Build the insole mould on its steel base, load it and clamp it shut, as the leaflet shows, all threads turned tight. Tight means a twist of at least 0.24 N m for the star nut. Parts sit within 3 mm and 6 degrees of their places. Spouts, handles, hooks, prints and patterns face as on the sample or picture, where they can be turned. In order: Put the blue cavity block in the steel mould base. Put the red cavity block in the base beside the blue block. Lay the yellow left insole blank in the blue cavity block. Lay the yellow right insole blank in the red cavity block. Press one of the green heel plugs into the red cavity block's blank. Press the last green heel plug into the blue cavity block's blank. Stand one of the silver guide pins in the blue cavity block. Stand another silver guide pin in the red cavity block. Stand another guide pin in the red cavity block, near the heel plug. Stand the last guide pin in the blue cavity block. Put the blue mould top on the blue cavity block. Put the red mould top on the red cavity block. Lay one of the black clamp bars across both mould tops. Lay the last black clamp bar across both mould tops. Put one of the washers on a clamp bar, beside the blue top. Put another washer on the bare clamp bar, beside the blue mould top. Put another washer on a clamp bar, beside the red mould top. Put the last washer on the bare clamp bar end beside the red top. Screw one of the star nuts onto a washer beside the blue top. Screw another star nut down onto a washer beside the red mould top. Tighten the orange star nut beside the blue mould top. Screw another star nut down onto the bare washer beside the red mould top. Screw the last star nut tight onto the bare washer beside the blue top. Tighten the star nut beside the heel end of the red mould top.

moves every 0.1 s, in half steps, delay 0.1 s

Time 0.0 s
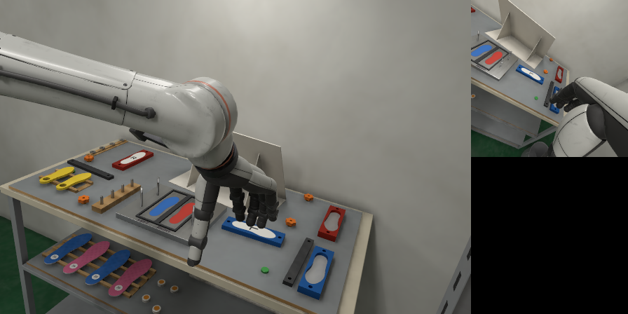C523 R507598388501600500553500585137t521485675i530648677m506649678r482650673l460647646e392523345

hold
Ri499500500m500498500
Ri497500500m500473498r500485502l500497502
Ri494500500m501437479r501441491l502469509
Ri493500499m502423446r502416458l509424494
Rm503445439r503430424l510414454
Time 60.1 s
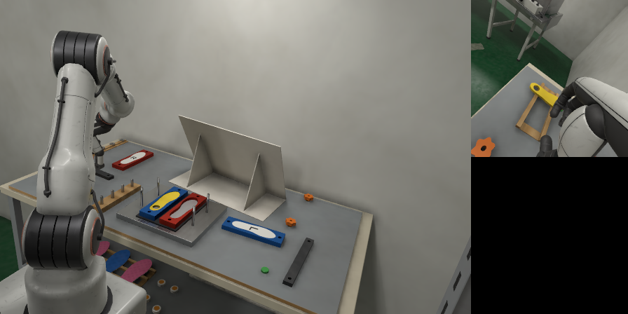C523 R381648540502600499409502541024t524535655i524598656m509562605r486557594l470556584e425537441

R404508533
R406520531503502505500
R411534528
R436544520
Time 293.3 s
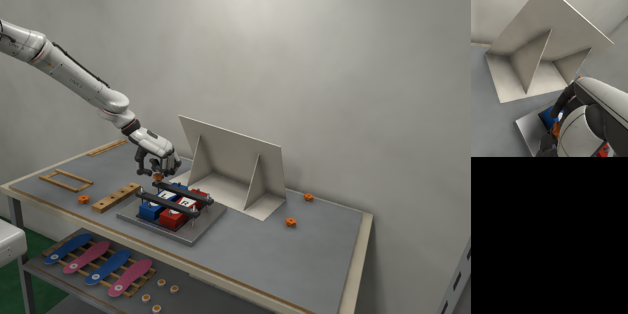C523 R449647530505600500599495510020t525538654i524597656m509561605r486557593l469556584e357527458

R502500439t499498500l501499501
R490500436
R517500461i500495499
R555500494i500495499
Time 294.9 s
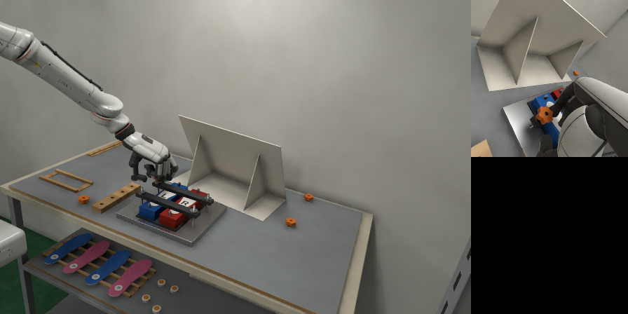C523 R450647519505600500599495510022t524536655i524597656m509561605r486557594l470555585e354526452

R543500529i500499500
R503500548
R496496561i500501500
R510498562t504504500
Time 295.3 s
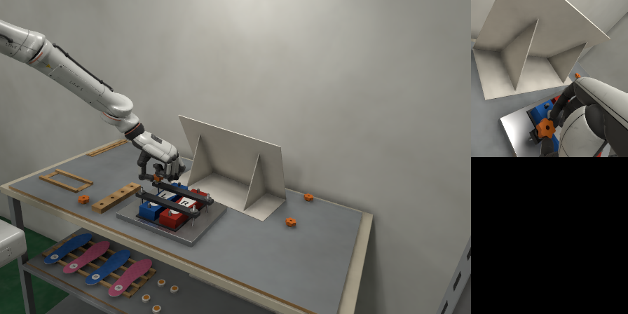C523 R455647529504600500599496510028t522530656i524597656m509561605r486557594l470555585e359528458

R483500539t505507499
R446502504t503507498
R458496470t501502499
R495496450t499500500
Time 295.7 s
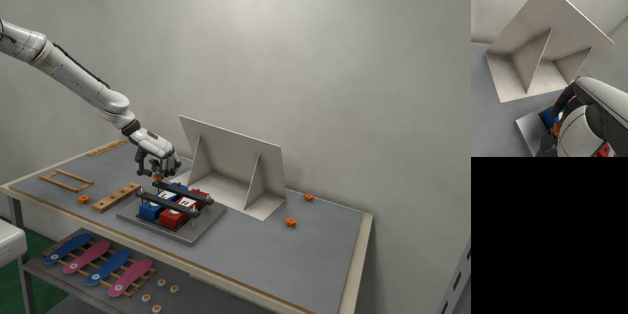C523 R449647530505600500599495510021t525538654i524597656m509561605r486557594l470555585e357527458

R502500439
R485500435t499499500i500497499
R480498456i500494499
hold
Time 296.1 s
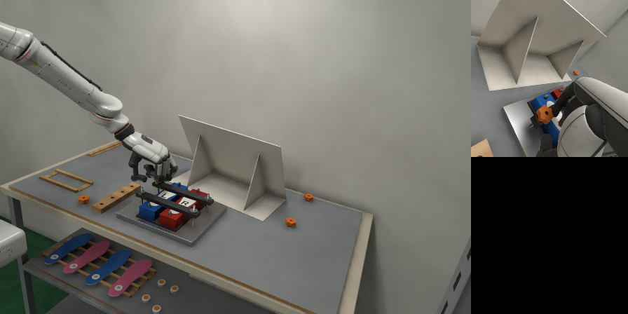C523 R447647519505600500599495510021t524537654i524597656m509561605r486557594l470555585e353525451

Ri500499500
hold
R506500499i500501500
R538500505
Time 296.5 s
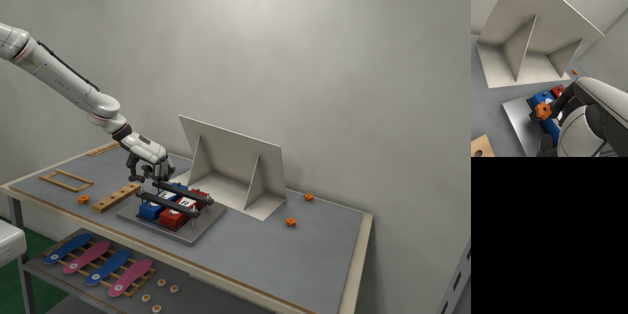C523 R448647519504600500599496510021t524537654i524596656m509561605r486557594l470555585e353525451

R565500511
R540500530
R499500547
R496496561
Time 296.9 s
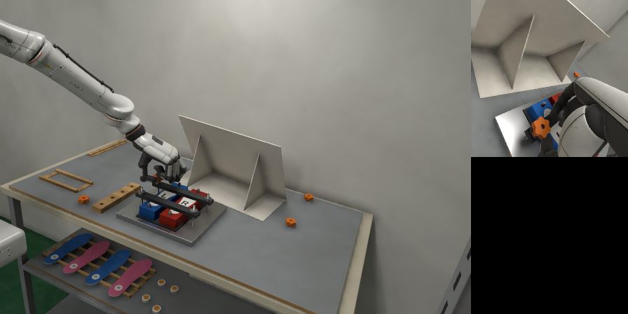C523 R455648524503600500599497510025t520533654i524597656m509561605r486557594l470555585e359527457

R508498563t505504500
R483500539t504506499
R446502502t502506499
R458496468t500501500
